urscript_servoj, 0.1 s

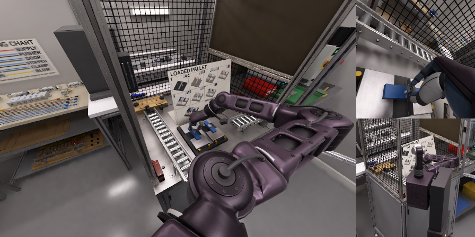R joints 89 130 -102 113 122 -52 -61, 217 -458 69, 7 4 -100, 88 46 8, 8, tips 13 23 105, 13 51 106, 6 37 56, -8 34 50, -18 34 45. Torso joints 689. Base. Head -60 43. Camera 90 -75 515, 36 -63 -68, -87 -50 0
servoj([1.5546, 2.2770, -1.7842, 1.9679, 2.1299, -0.9032, -1.0724])
rq_move(229)
set_thumb([0.013, 0.023, 0.105])
set_index([0.013, 0.051, 0.106])
set_middle([0.006, 0.037, 0.056])
set_ring([-0.008, 0.034, 0.050])
set_little([-0.018, 0.034, 0.045])
set_torso([0.689])
set_base([0.000, 0.000, 0.0000])
set_head([-1.0503, 0.7506])

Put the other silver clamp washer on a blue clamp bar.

servoj([1.5573, 2.2749, -1.7911, 1.9637, 2.1298, -0.9006, -1.0766])
rq_move(255)
set_thumb([0.013, 0.032, 0.103])
set_index([0.014, 0.043, 0.104])
set_middle([0.006, 0.037, 0.055])
set_base([0.000, 0.000, -0.0001])
